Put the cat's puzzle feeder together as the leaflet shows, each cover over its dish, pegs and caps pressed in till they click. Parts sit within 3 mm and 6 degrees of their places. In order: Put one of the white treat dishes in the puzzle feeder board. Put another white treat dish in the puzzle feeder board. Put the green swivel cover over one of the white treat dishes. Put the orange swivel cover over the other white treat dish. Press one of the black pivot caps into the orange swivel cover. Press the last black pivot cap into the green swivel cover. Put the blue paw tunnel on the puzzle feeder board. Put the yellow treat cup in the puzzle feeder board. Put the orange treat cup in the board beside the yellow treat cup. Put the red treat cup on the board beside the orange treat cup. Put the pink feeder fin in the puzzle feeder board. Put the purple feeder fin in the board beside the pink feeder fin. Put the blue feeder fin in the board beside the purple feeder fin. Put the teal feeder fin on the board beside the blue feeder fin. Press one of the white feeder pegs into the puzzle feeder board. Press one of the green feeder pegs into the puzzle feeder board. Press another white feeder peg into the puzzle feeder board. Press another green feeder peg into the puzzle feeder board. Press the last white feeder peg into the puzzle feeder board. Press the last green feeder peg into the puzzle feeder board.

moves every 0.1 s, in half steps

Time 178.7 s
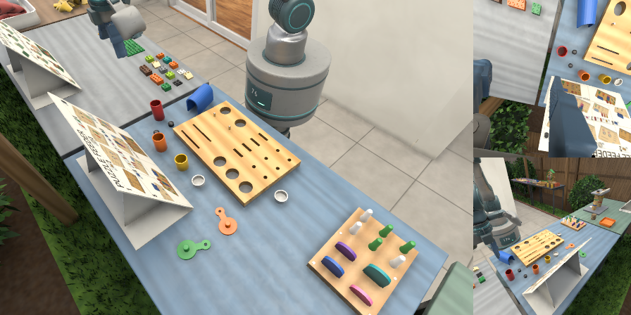C552 R407615444500600501566501425090e491518477

R503498500500500500497
R512502495500498500500
R529506485500496500492
R549514471500492500500
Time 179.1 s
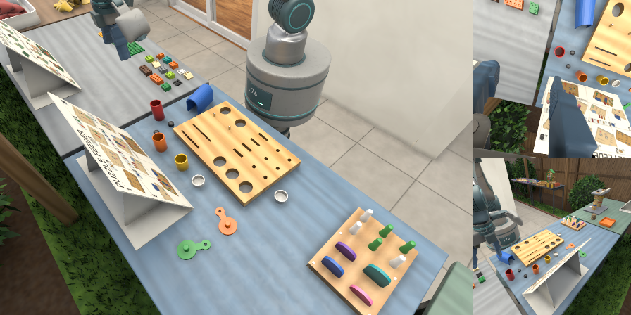C552 R411617442500600501567501426082e492517477

R569520459500488500492
R587528450499484499500
R601534442499480499492
R609538437499474499500
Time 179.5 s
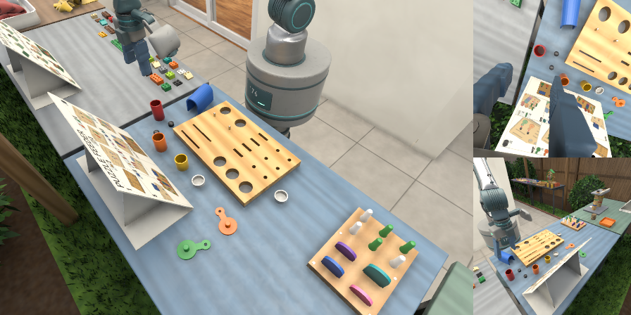C552 R430624431500600501577500436066e500513474

R609538436499472499493
R610538436498470497500
R610538437498468497495
R609538436498466497500
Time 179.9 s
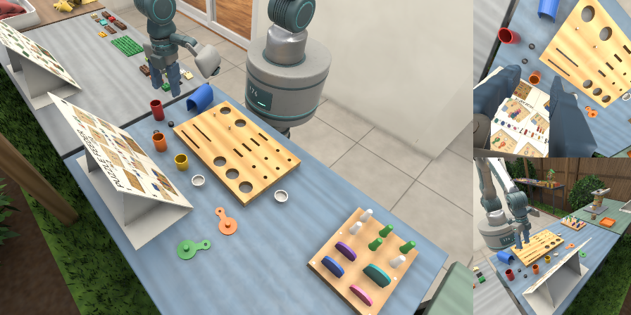C552 R453632417501600500589499455054e508511468

R609538436496464497500
R609538436496464495500
R610538436498462494500
R610540437498462494500
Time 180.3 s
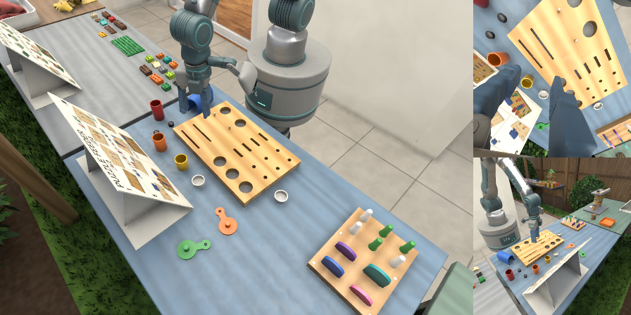C552 R476641403503600500598497481054e515512460

R608540436499462496500
R608538437497464496500
R609538437498464496500
R609538438498466494500
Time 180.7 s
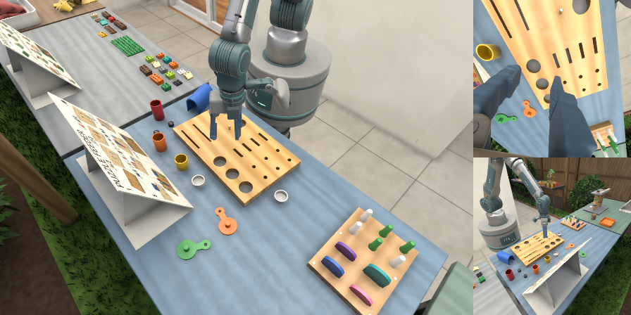C552 R496649391505600501600495505054e521516450

R609540437498466494500
R606540438498468496500
R605538438499472496500
R597538441499476496500
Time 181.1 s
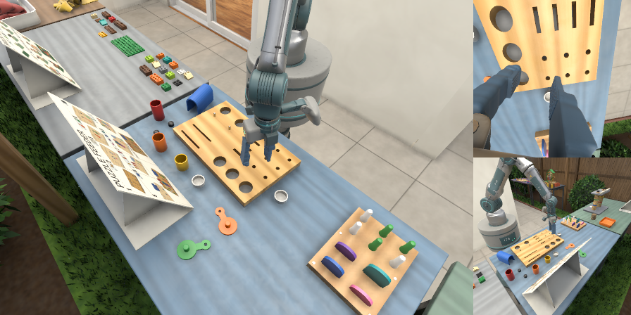C552 R522659376507600503595493530054e530522437

R586538448499478498500
R574538456499482497500
R564536463499486497500
R549536473499490497500
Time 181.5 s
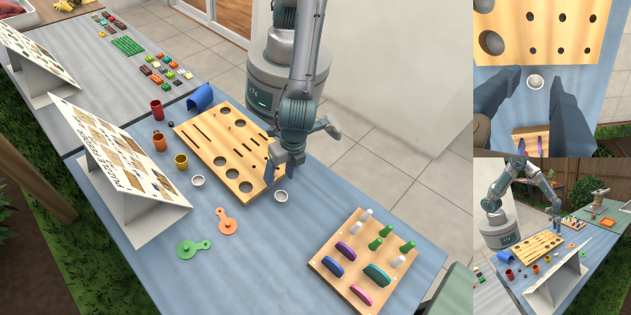C552 R537667366507600504591492541054e538530427

R533536480499494497500
R519532489498496499500
R508524497
R502514501498500499500
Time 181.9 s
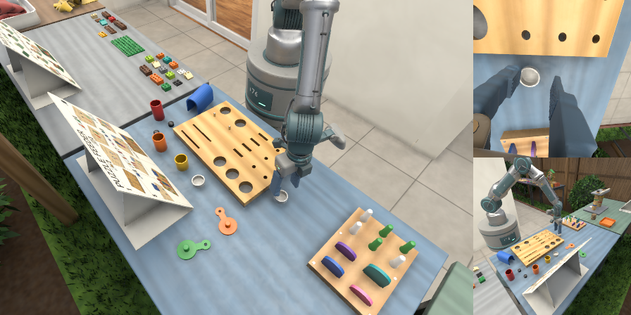C552 R540674364507600504589492544054e540535422

R498508504
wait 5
R501496503
hold
R500496504
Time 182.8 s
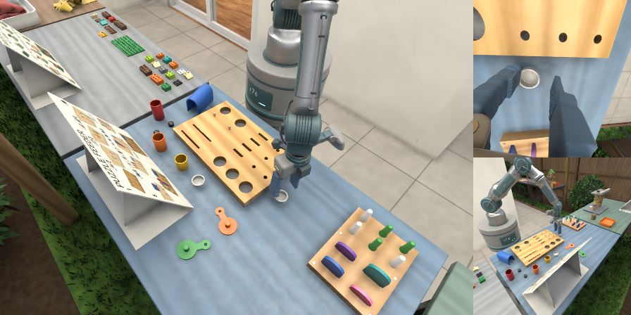C552 R540675364508600504590491544054e540536421

hold
hold
R495500493
R491504482498500499500
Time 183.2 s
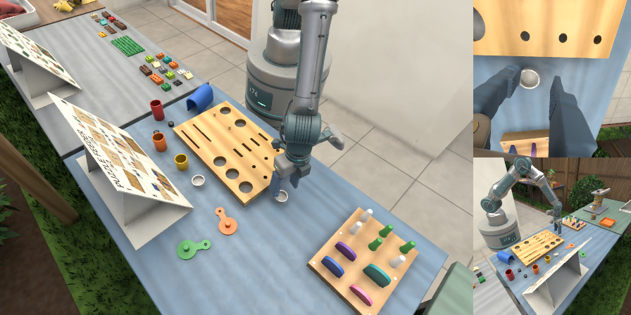C552 R540675364508600504590491544054e539536421

R488508479
R489508481
R494516490
R497524496
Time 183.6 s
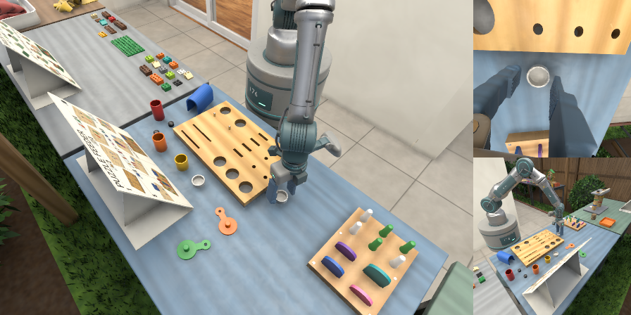C552 R538678360508600504590491544054e538540418

R497520501
R497510501
hold
hold
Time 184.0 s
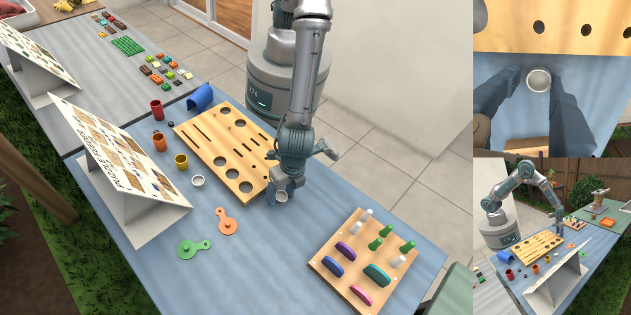C552 R537681359508600503590491544054e538542416

R499496502500500500482
hold
R501498503
R501498503
hold
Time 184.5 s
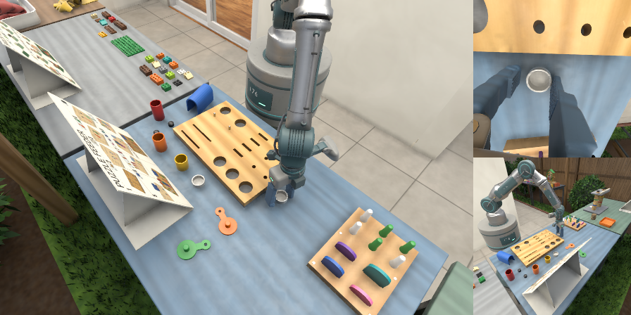C552 R537681359508600504590491544054e538542416

hold
hold
hold
hold
R501498503497500501493
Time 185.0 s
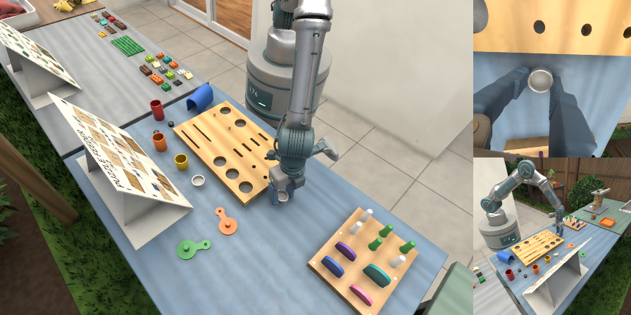C552 R537681359508600504590491544041e538542416

R501498503497500501504
R501498503500500500500
hold
hold
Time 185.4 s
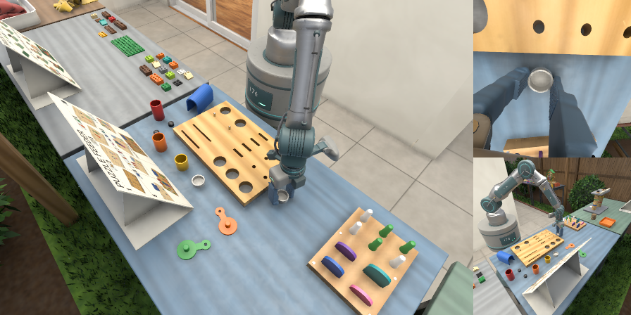C552 R537681359508600503590491544040e538542416

hold
hold
R498480504
R496462507
R488446521500502500500
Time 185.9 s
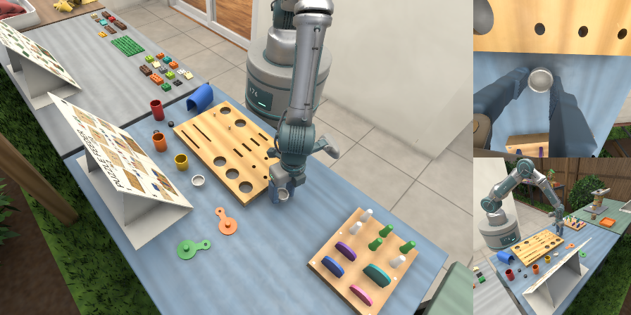C552 R537678360508600503590491544040e538540418

R476444539500504500500
R461448557500508500500
R451458574500510500500
R440470589502510501500
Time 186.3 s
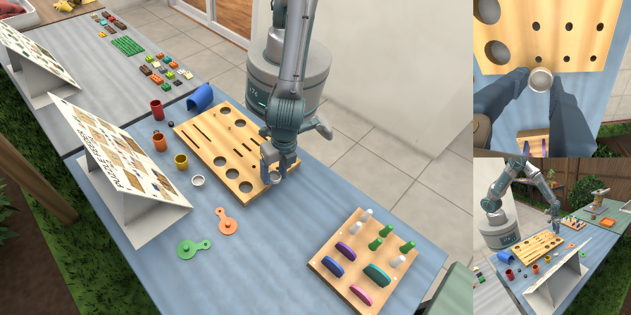C552 R529668371509600502592491539040e534529429

R434480598502512501500
R434488598502514501500
R437492596502512501500
R443494588502510501500
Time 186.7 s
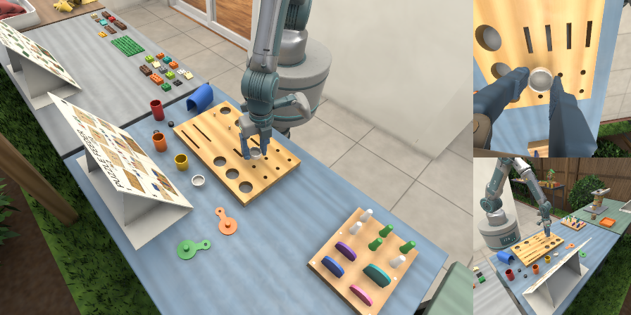C552 R516665391509600501595491531040e526521440

R449494578502508501500
R454494567502508501500
R459496559501506502500
R467496549
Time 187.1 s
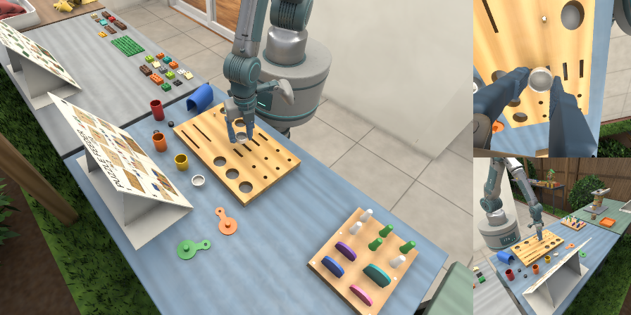C552 R506664406509600501596491525040e520517447

R474496541502502501500
R482496530
R488498522
R493498511
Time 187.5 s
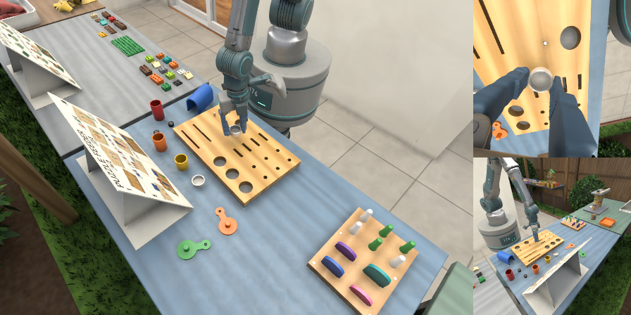C552 R501664412509600502597491524040e518516451

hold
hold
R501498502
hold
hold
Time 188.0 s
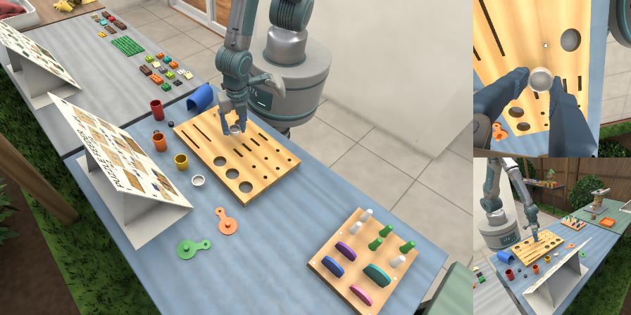C552 R501664412509600502597491524040e518516451

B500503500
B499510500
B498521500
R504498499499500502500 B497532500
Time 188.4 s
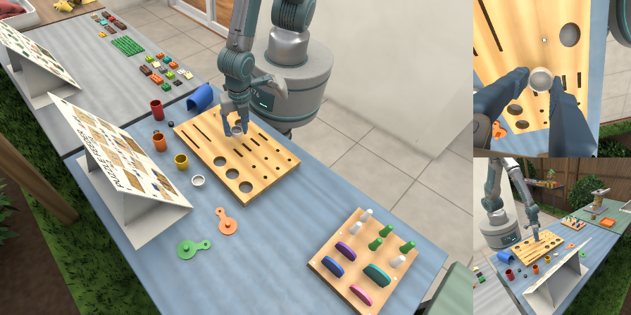C552 R504664410509600502597491524040e521516448

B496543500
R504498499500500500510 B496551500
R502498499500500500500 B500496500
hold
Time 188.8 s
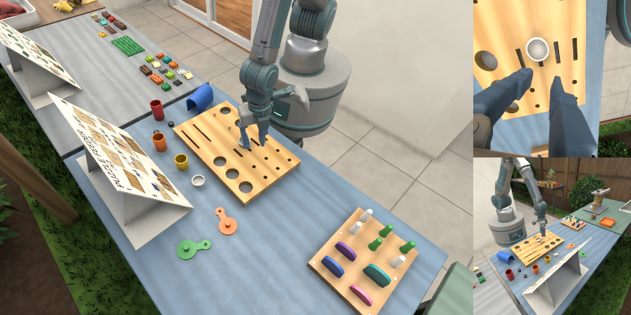C552 R517664396507600503597492524039e531516438

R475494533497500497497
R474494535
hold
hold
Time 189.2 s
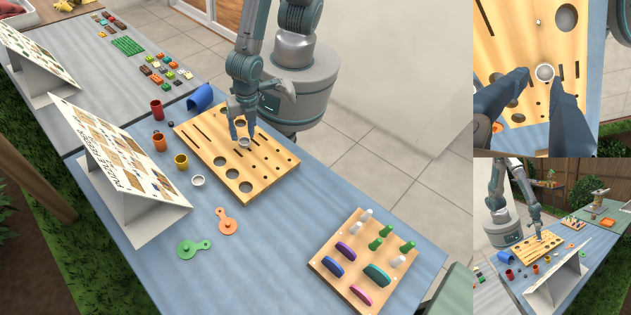C552 R509664405509600502597491525036e526516443

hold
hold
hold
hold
